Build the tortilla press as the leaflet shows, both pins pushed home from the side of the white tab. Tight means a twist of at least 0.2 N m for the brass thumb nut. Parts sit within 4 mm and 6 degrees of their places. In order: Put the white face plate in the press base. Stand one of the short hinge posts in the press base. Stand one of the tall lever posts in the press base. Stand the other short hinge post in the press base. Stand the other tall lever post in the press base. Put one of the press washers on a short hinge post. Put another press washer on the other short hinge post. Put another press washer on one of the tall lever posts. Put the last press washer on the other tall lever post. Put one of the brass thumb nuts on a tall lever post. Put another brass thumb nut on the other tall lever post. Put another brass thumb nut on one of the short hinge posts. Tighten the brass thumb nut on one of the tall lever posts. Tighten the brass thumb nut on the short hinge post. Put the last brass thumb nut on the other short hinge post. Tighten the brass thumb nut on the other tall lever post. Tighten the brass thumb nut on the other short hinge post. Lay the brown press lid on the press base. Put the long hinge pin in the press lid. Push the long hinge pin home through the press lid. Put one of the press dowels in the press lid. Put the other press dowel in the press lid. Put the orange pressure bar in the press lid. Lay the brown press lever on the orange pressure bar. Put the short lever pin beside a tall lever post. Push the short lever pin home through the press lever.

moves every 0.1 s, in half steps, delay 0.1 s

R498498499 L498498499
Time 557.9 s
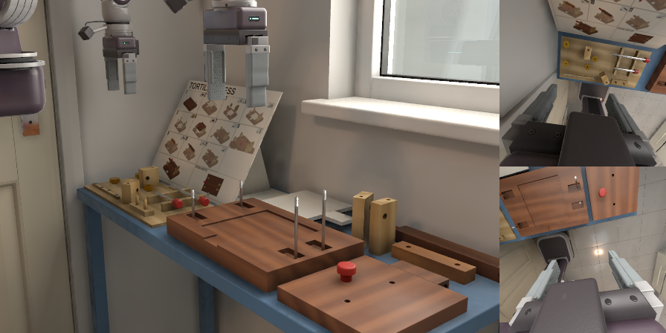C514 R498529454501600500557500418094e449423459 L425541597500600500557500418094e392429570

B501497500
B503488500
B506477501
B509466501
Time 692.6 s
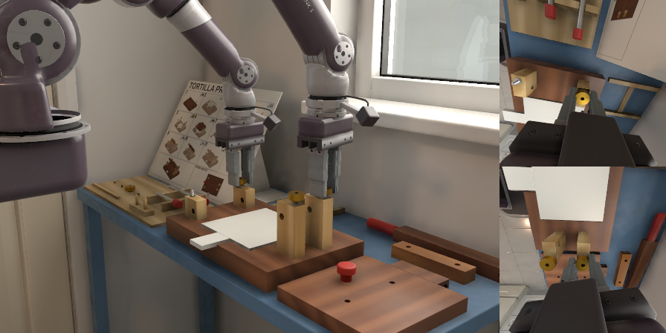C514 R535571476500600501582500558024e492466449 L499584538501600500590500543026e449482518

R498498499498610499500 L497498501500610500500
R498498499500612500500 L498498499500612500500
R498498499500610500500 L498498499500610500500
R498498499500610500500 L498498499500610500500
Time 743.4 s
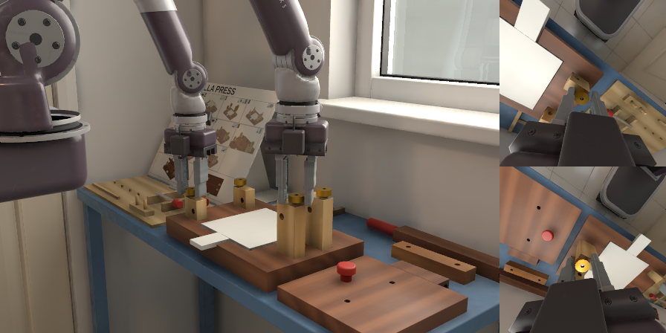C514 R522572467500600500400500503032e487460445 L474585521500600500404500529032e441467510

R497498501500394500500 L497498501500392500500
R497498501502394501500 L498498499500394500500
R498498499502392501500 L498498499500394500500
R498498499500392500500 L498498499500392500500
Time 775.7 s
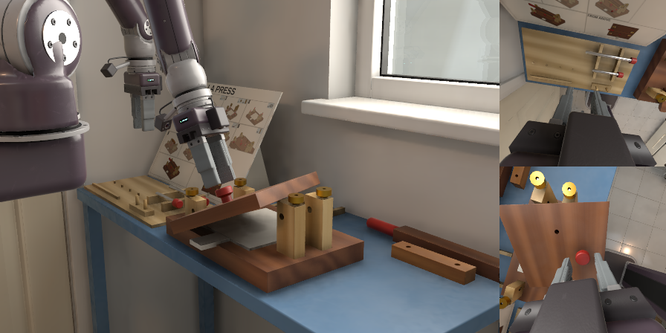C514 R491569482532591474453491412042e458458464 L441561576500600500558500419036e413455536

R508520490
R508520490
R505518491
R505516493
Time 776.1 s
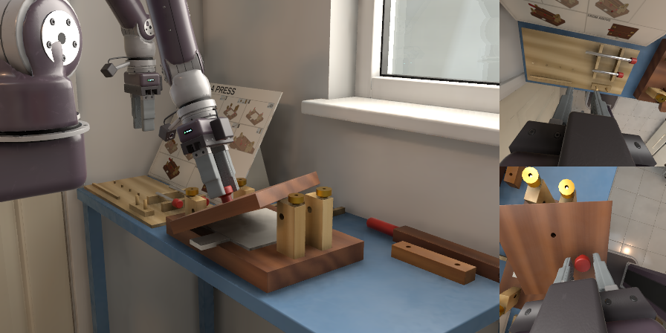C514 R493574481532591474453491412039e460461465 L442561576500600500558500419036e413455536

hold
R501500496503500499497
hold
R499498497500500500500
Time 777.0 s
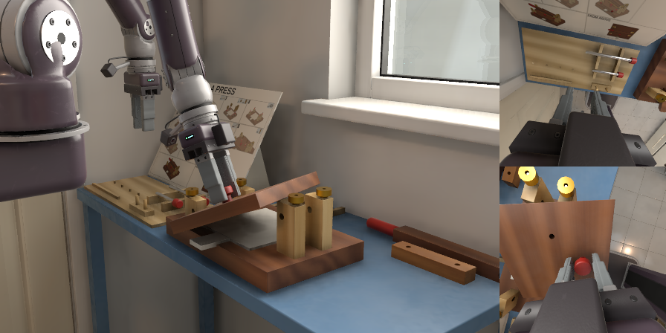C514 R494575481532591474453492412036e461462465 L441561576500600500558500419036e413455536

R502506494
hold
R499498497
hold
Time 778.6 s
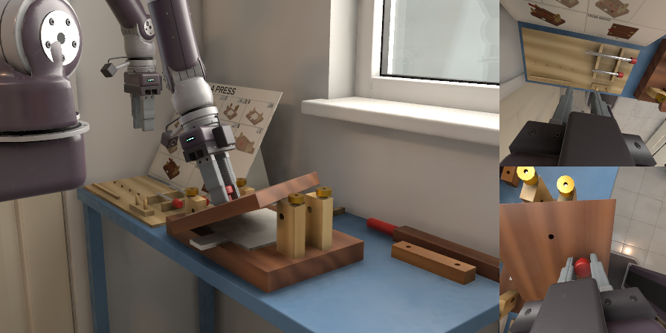C514 R494576481532591474453492412030e461463465 L441561576500600500558500419036e413455536

hold
hold
hold
R500500496500500500490
hold
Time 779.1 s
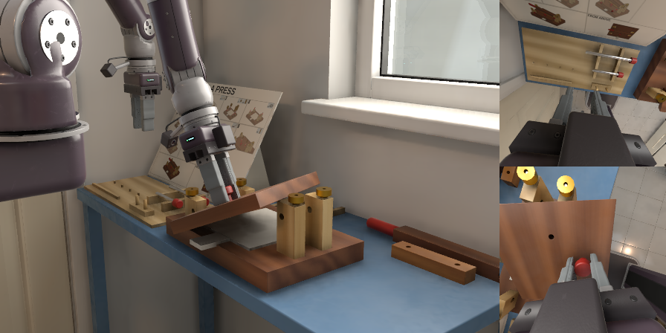C514 R494576481532591474453492412029e461463465 L441561576500600500558500419036e413455536

hold
R501492498503500503500
R503484499508502507500
R504470501513504511500
R503460503516504515500
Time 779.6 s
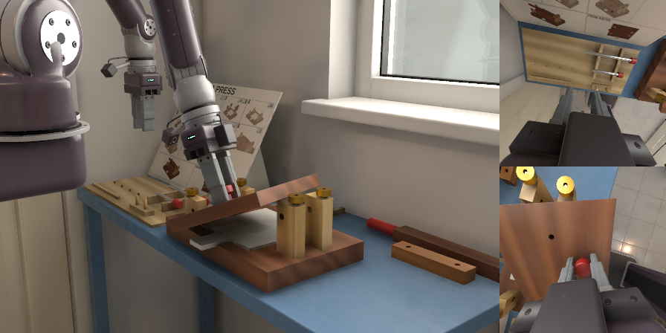C514 R494574481528593477453492412030e463459463 L442561576500600500558500419036e413455536

R505460510517506517500
R506462517517510517500
R508468524516516515500
R508478529512520513500
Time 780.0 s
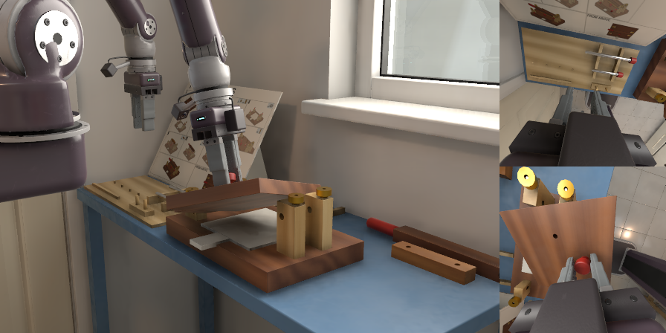C514 R495567483513598485448494415031e466454458 L442561576500600500558500419036e413455536

R510482536513520511500
R510484540513522511500
R508484535510522513500
R507482533510520513500
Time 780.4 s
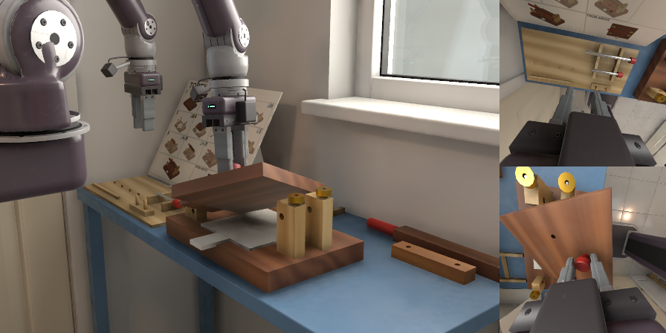C514 R497564489501599489436492424031e470455459 L442561576500600500558500419036e413455536

R505484526509516510500
R502488518508510507500
R500492511505506504500
hold
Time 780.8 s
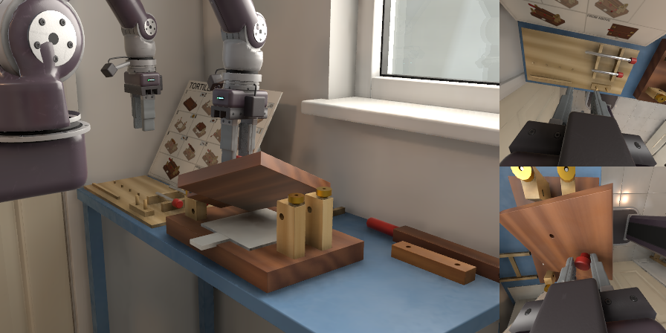C514 R498562494492600494429491430031e472456459 L442561576500600500558500419036e413455536

hold
hold
R503496499499502502500
R507494498498504506500
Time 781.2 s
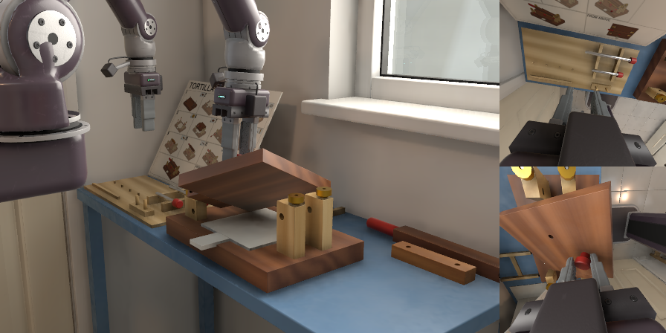C514 R498562495491599494428490431030e473456459 L442561576500600500558500419036e413455536

R509490499497506507500
R508488501499506508500
R507492505500508511500
R503496508502510511500
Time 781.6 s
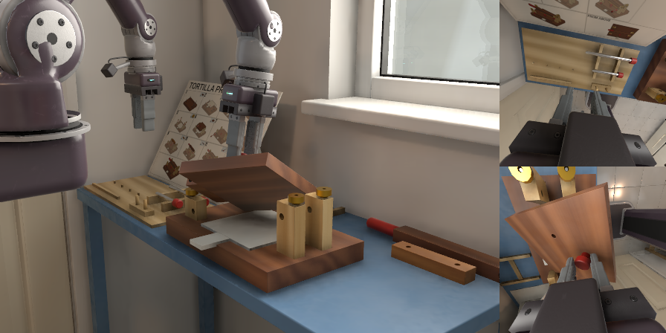C514 R500561495483598493426482435030e476459460 L442561576500600500558500419036e413455536

R499502508506512511500
R496508500510512508500
R496510499510512508500
R499508497509512510500
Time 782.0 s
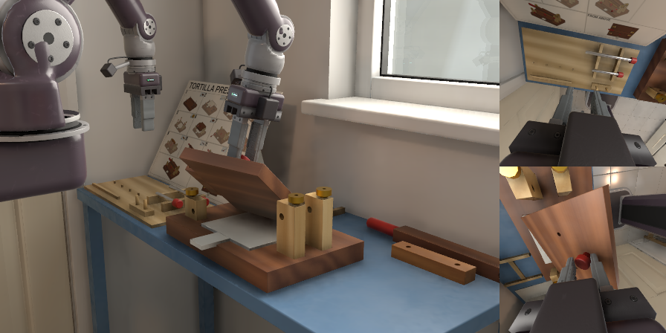C514 R499562497476597501422481441030e479460459 L441561576500600500558500419036e413455536

R499508497509514510500
R498510499509516510500
R498512499512516509500
R501514498514514508500
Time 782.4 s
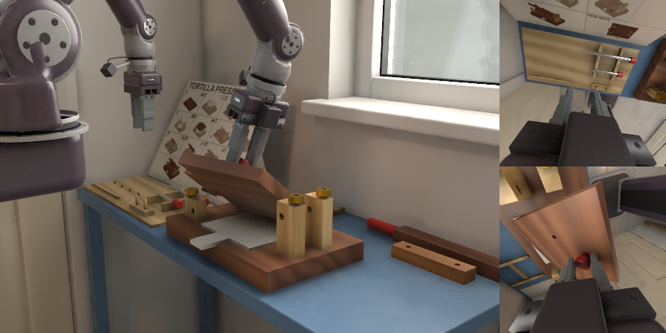C514 R499564496469594511418479447031e482461456 L441561576500600500558500419036e414455536

R502514501513512505500
R500512500512510502500
R498508499510508502500
R498506499506506500500
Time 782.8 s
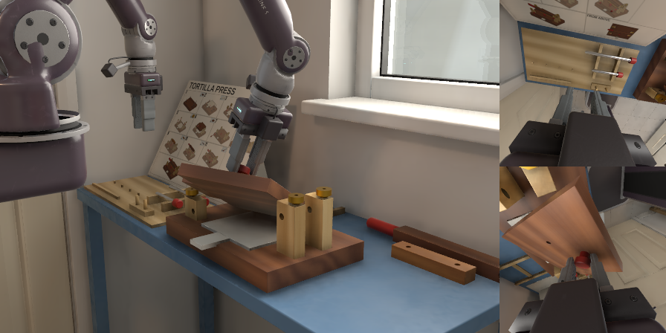C514 R499566496466592521415480451030e484462453 L442561576500600500558500419036e414455536

hold
hold
hold
R499502502498496499506
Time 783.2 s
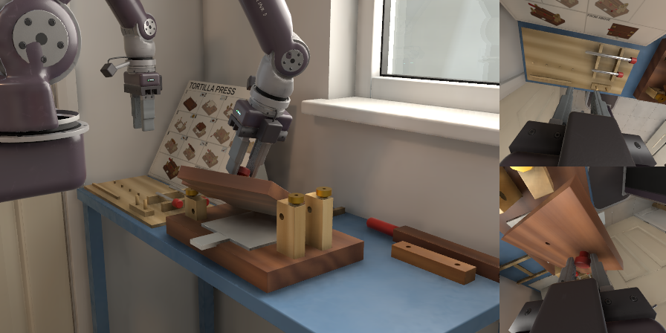C514 R499567496467592522415481452030e484462453 L442561576500600500558500419036e414455536

R499502502495488496500
R498502499494480493500
R498504499494476493500
R499504497492472493500
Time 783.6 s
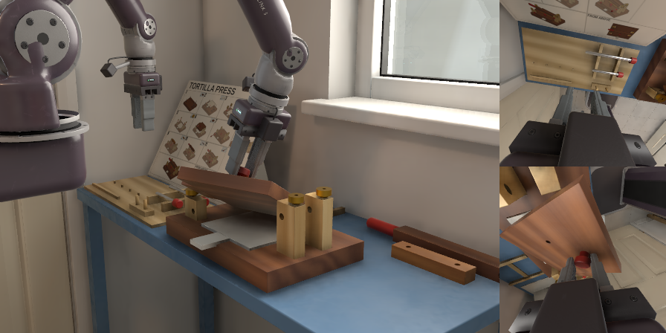C514 R499567496467593513421480442031e483463456 L441561576500600500558500419036e413455536

R501504498491470490500
R501504498489468489500
R501504496488470491500
R503504497490470492500
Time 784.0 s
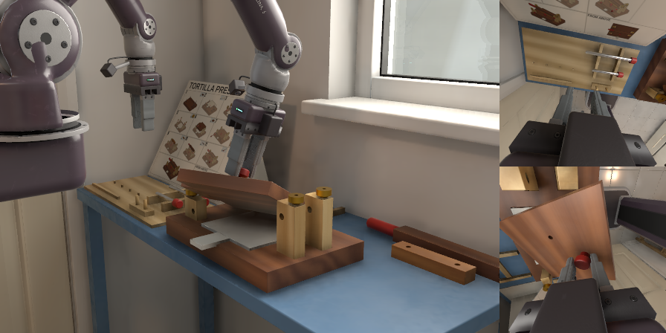C514 R499567495472596498435479427031e481464460 L441561576500600500558500419036e413455536

R503506497490470492500
R503506497491472490500
R503506497493476491500
R503504497496482494500
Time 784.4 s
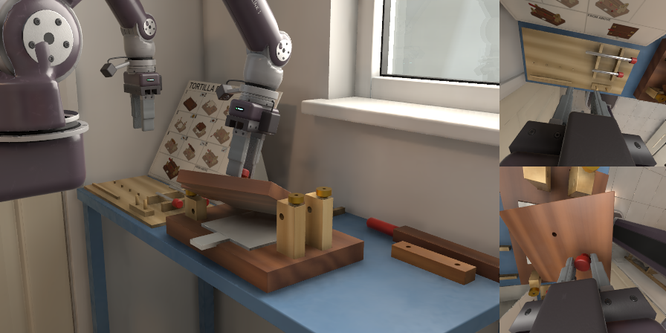C514 R499568494478597485449476417031e479466464 L441561576500600500558500419036e414455536

R503504499497488497500
hold
hold
R503504499501498498508
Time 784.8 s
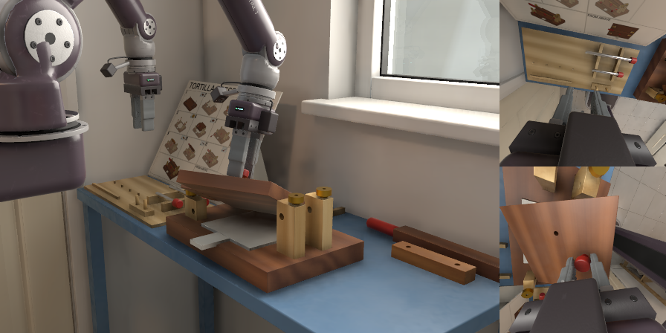C514 R499568494480596482453475415030e479467465 L441561576500600500558500419036e414455536

R501504496500496496500
R501506496500496496500
R501506496500496496500
R499504497498494495500
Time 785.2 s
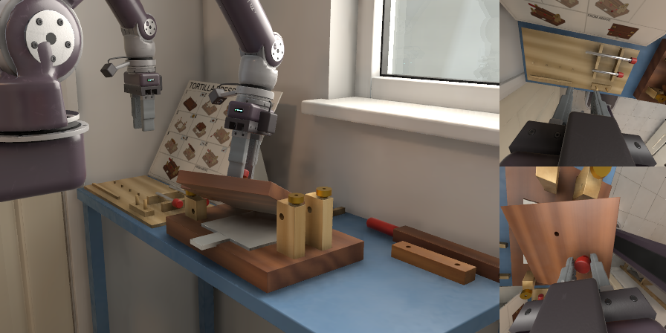C514 R499569494483597481455475414030e478466465 L441561576500600500558500419036e414455536

R499504497
R499504497501498498500
hold
hold
R501500498500500500490
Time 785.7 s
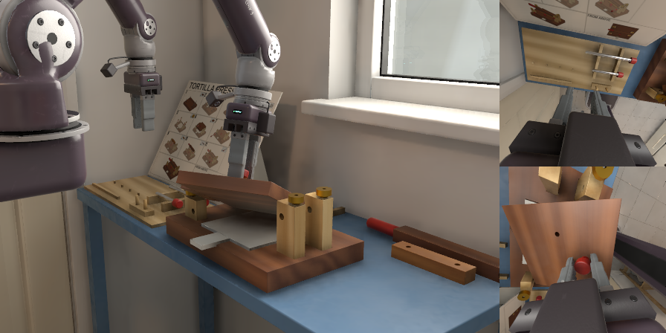C514 R499569494485597480456476414030e477466466 L441561576500600500558500419036e413455536

hold
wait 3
R499500497
R497500497500502500500
R494498493500506500500
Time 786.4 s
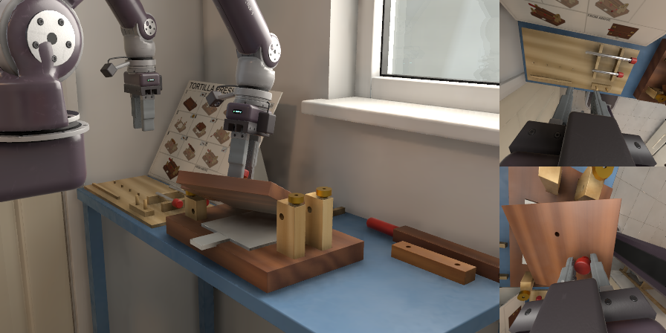C514 R499569494485597480456475414030e477466466 L442561576500600500558500419036e413455536

R491498490500508500500
R489496489500510500500
R488492491500510500500
R488492491500510500500
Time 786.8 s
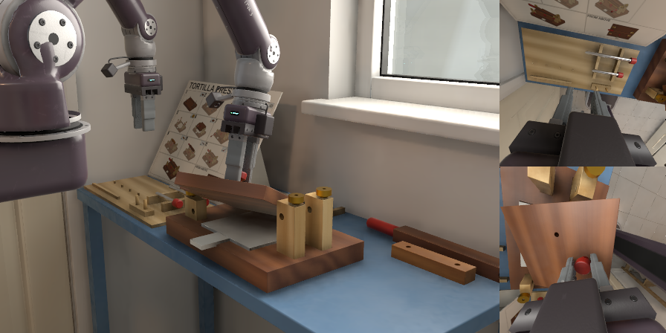C514 R497570492483597481450475417030e477465465 L442561576500600500558500419036e413455536

R488494491501512498500
R488490491503510499500
R490490492502508501500
R492492493500508500500
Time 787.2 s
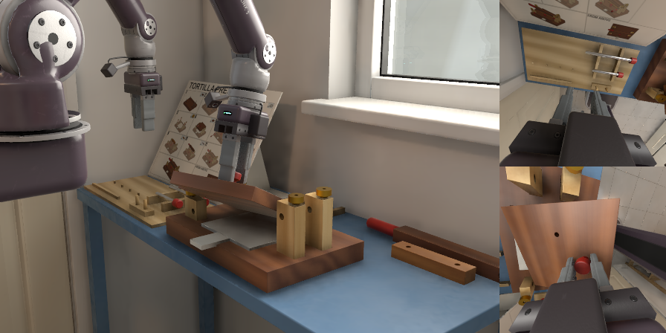C514 R495569491482597483444475421030e476463463 L442561576500600500558500419036e413455536

R496494494
R499494497503502499500
hold
hold
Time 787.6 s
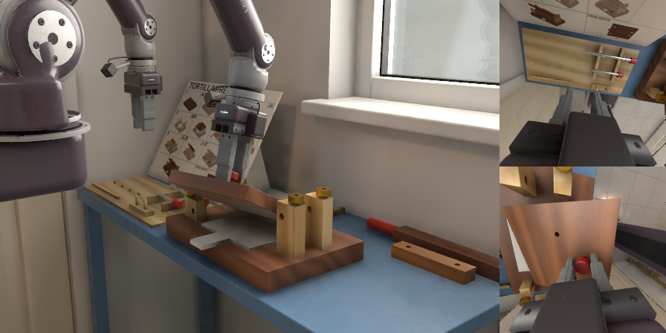C514 R494569490481597483441475423030e476463463 L442561576500600500558500419036e413455536

R500490500503506497500
R504486501506510496500
R507488505509512493500
R509492510512514492500
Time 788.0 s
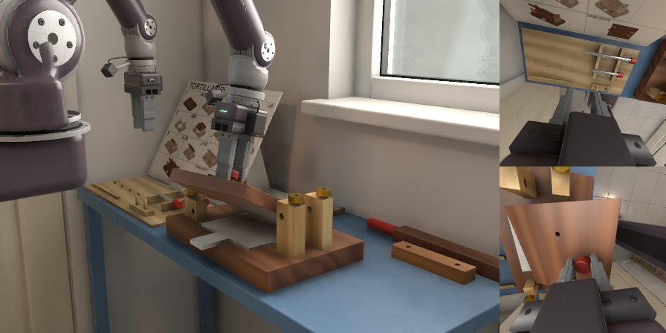C514 R495568491482598487437478426030e476461461 L442561576500600500558500419036e413455536

R510496513513514490500
R511498511511512487500
R510498508514508486500
R507500505515504484500
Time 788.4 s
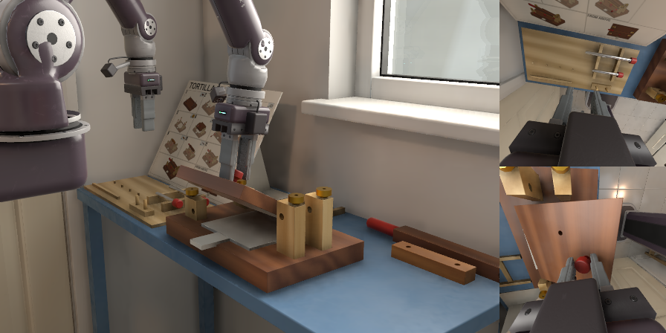C514 R497569494490599497428490431030e474459459 L442561576500600500558500419036e413455536

R502502501513502484500
R500506500510502485500
R500502500511500483500
R500500500511500483500
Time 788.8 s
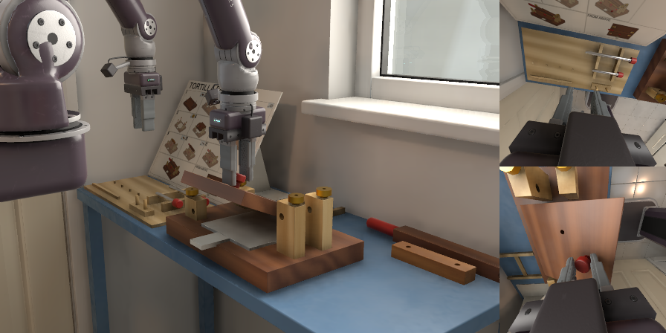C514 R498571494502600507427506432030e472458458 L442561576500600500558500419036e413455536

R499502497510500485500
R499500497509500488500
R499496497505500493500
hold
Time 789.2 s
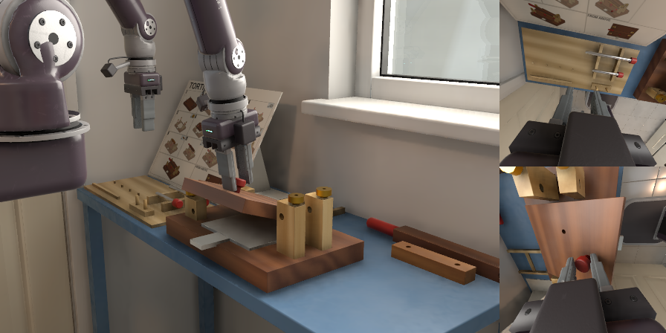C514 R498572495512598514428518433030e470457457 L442561576500600500558500419036e413455536

hold
R499496497
R500498496502500501500
R502502494e512502507 Le502504501
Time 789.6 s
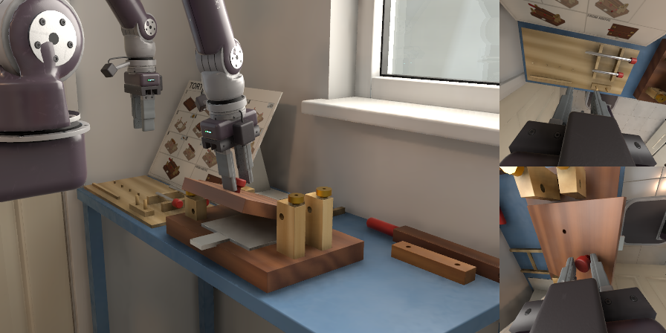C514 R498572494512598515428519434030e470457457 L442561576500600500558500419036e413455536

R502506494502500501500
R502510494
R500512494501500503500
R498512493504500506500
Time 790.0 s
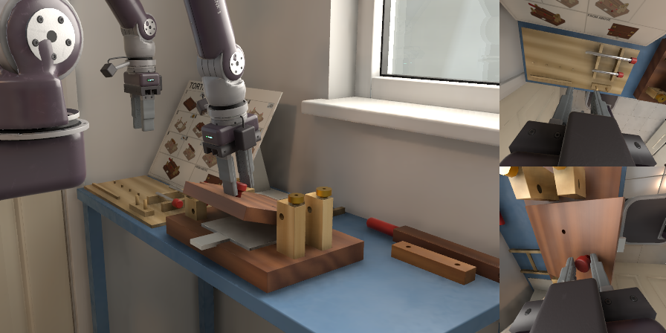C514 R499575494512598517428520434030e472458458 L441561576500600500558500419036e413455536

R495510490508500507500
R494508487508500507500
R494510487507500509500
R494512487509500510500
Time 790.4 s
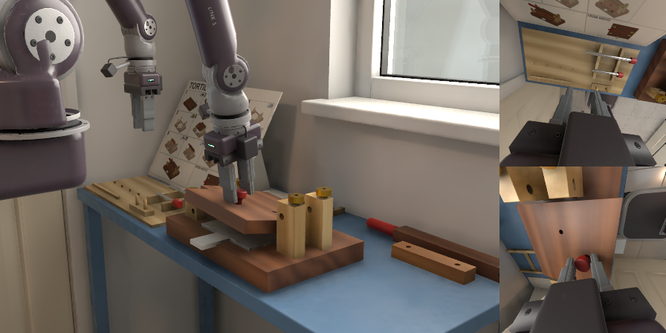C514 R498578493506597523427520435031e473461454 L441561576500600500558500419036e413455536

R494512489510500508500
R495508492509500505500
R496506494505500504500
R496504494503500503500
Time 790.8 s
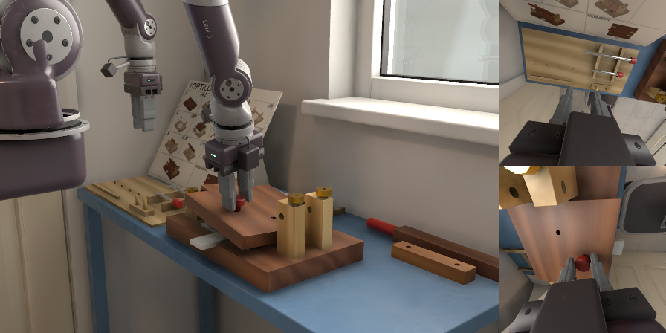C514 R498580492502596529426521436030e472466449 L442561576500600500558500419036e413455536

R496502494501500503500
hold
hold
R497498497500500500508
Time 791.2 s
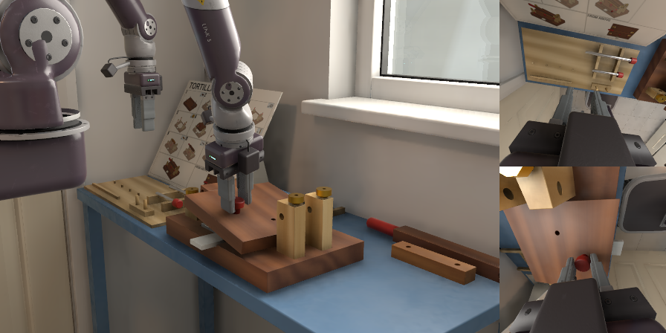C514 R497581491501595530426521436030e472466448 L442561576500600500558500419036e413455536

R497500497
R497502497499498502500
R498504499499498504500
R497506501493498506500
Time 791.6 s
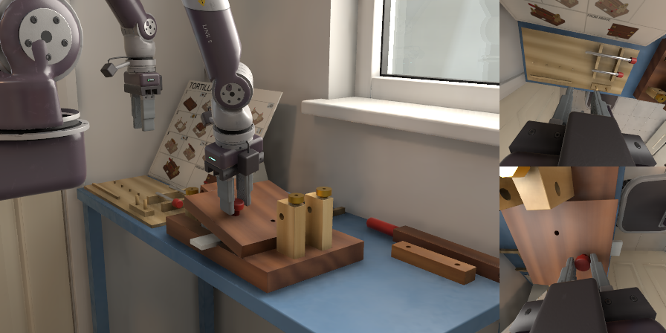C514 R497581491500596529426519435030e473467449 L441561576500600500558500419036e413455536

R497508501488498508500
R497514503487498510500
R497514501487498510500
R498512499488498508500
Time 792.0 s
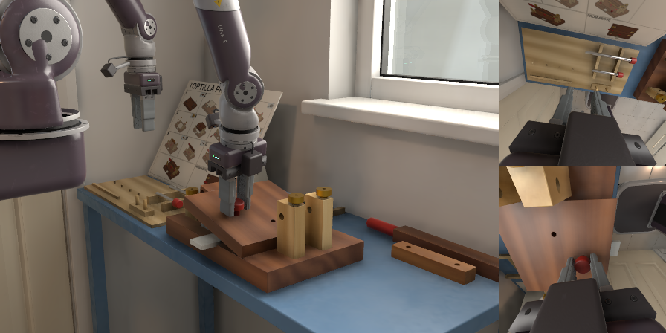C514 R497583491492598519426507433030e478467455 L442561576500600500558500419036e413455536

R498510499492500503500
R498506499
R498504499e507500509 Le500502500
hold
